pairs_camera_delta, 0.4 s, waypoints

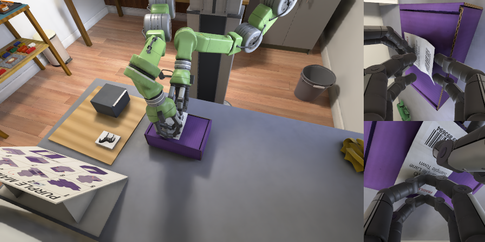R -36 36 657, 27 65 71, 95 -31 -7, 0, tips 18 -3 144, 18 6 145, -18 5 145, -18 -4 145. L -16 -39 690, -11 98 15, 24 -12 96, 26, tips 19 22 146, 18 -20 146, -18 -20 146, -18 22 147. Base. Camera 645, -4 -59 -81

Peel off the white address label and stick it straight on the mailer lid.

R: position x=+1 y=+4 z=+7 rotation rx=+0.0 ry=-0.1 rz=+0.0 thumb thumb_x=+0 thumb_y=+19 thumb_z=-12 index index_x=+0 index_y=-35 index_z=-23 middle middle_x=+0 middle_y=-33 middle_z=-23 ring ring_x=+0 ring_y=+32 ring_z=-22 | L: position x=+5 y=-5 z=+3 rotation rx=+1.0 ry=+0.2 rz=-0.2 grip=+4 thumb thumb_x=+0 thumb_y=+1 thumb_z=+0 index index_x=+0 index_y=-3 index_z=+0 middle middle_x=+0 middle_y=-3 middle_z=+0 ring ring_x=+0 ring_y=+4 ring_z=+0 | base forward=+0 left=+0 turn_left=+0.0
